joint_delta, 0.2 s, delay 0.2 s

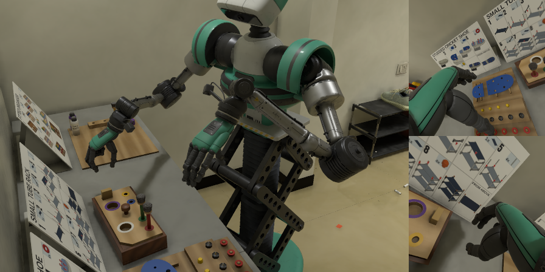R joints 24 37 -27 109 15 -82 50, 516 -240 130, 0 0 -100, 95 -30 0, 39, tips 15 20 125, 24 75 126, 6 74 126, -10 40 66, -21 39 60. L joints 37 49 -18 128 45 -100 39, 456 229 314, 0 0 -100, -100 0 0, 96, tips 15 12 123, 21 -106 124, 4 -106 125, -12 -107 122, -28 -104 102. Torso joints 308. Base. Camera 995 864 844, -57 -68 -46, -76 65 -1

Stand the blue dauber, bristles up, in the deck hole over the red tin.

R358603638583525478583501t500499500i500500499m500500500r500500500l500500499 L500500500501500499500500 B500500500
